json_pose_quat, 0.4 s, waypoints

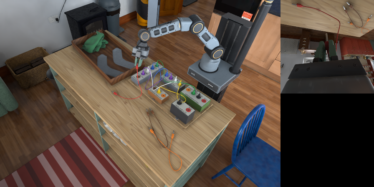R 630 -209 330, 40 17 -90, -47 88 -5, 13. Base. Camera 1293 562 1171, -45 -50 -74, -75 66 1
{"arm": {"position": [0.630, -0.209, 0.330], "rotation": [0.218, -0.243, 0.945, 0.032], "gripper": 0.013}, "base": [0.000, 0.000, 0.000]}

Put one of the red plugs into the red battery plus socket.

{"arm": {"position": [0.599, -0.124, 0.343], "rotation": [0.191, -0.164, 0.965, 0.071], "gripper": 0.000}}
